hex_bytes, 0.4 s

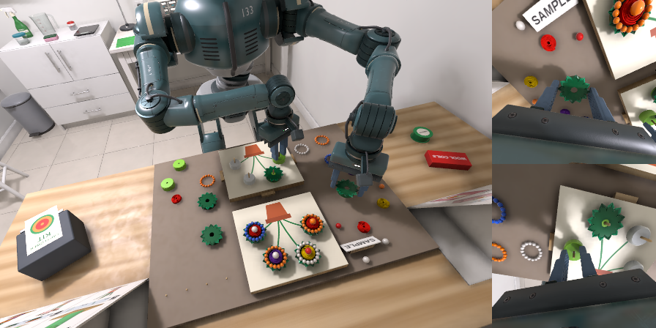R 57 507 501, 1 100 -1, -78 0 -62, 22. L 217 497 357, 0 100 0, -88 0 48, 56. Base. Camera 568, -6 74 67, 100 9 0

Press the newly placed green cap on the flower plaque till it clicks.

806805735800800800CD67E385F77380A8047E07F4800800800
